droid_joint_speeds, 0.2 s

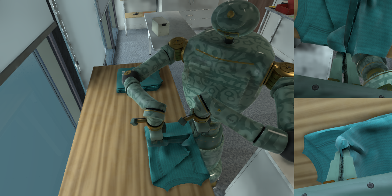R joints 82 24 -73 93 124 -131 -21, 494 -102 965, -4 -4 -100, -72 -69 5, 4. L joints 90 21 -86 118 123 -113 88, 354 30 966, -4 -3 -100, -73 -69 5, 5. Torso joints 318. Base. Camera 838 147 1617, -57 -47 -68, -60 80 -4

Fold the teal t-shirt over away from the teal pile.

[-0.06, -0.12, -0.04, -0.20, -0.06, 0.00, -0.07, 1.00, -0.15, 0.10, 0.01, -0.06, -0.11, 0.03, -0.18, 0.94, 0.000, 0.000, 0.000, 0.00]
